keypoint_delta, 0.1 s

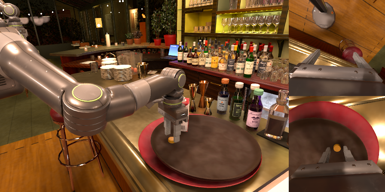R 79 375 551, 0 100 0, -47 0 89, 43. L -698 109 1055, 0 100 0, -78 0 62, 110. Camera 414, -2 37 93, 100 5 0

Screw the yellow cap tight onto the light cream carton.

R500512500500500501501501501 L500500500500500500500500500
